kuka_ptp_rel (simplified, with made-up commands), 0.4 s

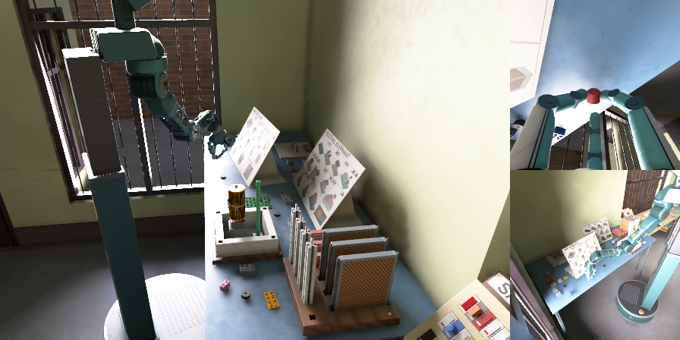R joints -47 37 56 -24 -67 -111, 466 406 794, -8 25 -97, -97 20 14, 31, tips 0 -22 153, 15 8 153, -28 16 152. Torso joints 669. Base. Camera -188 -1217 1565, 43 78 -44, 87 -49 -1

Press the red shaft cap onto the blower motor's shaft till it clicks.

PTP_REL {A1 -1.99, A2 3.42, A3 -6.75, A4 -6.38, A5 -0.86, A6 1.85}
GRIP(16.4)
